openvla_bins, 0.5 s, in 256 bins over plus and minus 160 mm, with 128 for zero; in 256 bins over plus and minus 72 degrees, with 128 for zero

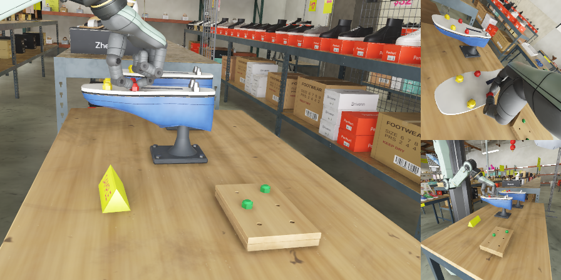R -151 -102 783, -6 96 29, 71 -16 69, 2, tips 23 40 128, 25 70 130, 8 52 77, -13 51 69. Base. Camera 297, 6 -96 -29

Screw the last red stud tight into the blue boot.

128 128 128 128 126 127 17 128 126 128 127 132 128 128 128 134 128 127 134 128 128 128
